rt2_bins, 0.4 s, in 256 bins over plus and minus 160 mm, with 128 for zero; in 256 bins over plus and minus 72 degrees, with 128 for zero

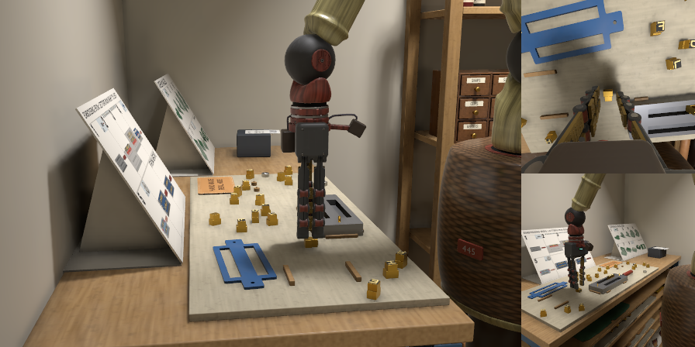R 553 -56 894, 0 0 -100, -46 -89 0, 31. Base. Camera 1088 714 1197, -48 -85 -22, -87 50 -1

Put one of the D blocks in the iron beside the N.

0 128 128 115 128 129 128 195 128 128 128
